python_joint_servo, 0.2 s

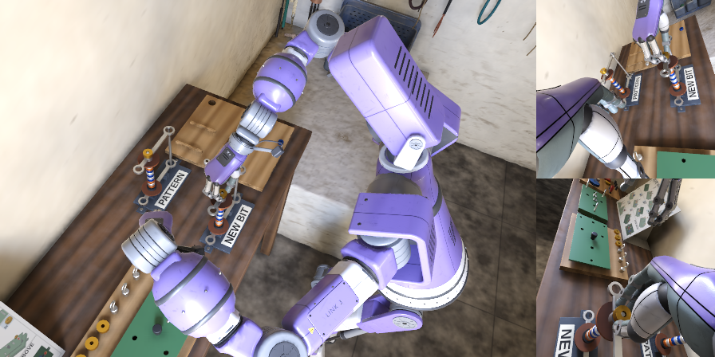R joints 133 19 -112 109 83 -38 37, 438 98 202, 0 0 -100, 50 87 0, 17, tips 14 28 124, 24 60 125, 6 61 125, -10 43 55. L joints 84 68 -39 92 105 -88 -39, 478 326 266, 0 0 -100, -47 88 0, 96, tips 15 12 123, 21 -106 124, 4 -106 125, -13 -107 122. Torso joints 466. Base. Camera 214 745 1156, 11 -61 -78, -93 -34 13
right.servo_j([2.330, 0.333, -1.952, 1.903, 1.447, -0.665, 0.644])
right.gripper.move(0.017)
right.move_thumb(0.014, 0.028, 0.124)
right.move_index(0.024, 0.060, 0.125)
right.move_middle(0.006, 0.061, 0.125)
right.move_ring(-0.010, 0.043, 0.055)
left.servo_j([1.471, 1.181, -0.673, 1.601, 1.826, -1.532, -0.688])
left.gripper.move(0.096)
left.move_thumb(0.015, 0.012, 0.123)
left.move_index(0.021, -0.106, 0.124)
left.move_middle(0.004, -0.106, 0.125)
left.move_ring(-0.013, -0.107, 0.122)
torso.move(0.466)
base.move(0.000, 0.000, 0.000)

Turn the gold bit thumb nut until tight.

right.servo_j([2.278, 0.308, -1.870, 1.969, 1.187, -0.913, 1.131])
right.gripper.move(0.002)
right.move_thumb(0.018, 0.043, 0.120)
right.move_index(0.022, 0.051, 0.122)
right.move_middle(0.005, 0.053, 0.121)
right.move_ring(-0.010, 0.042, 0.056)
left.servo_j([1.462, 1.177, -0.659, 1.601, 1.821, -1.537, -0.688])
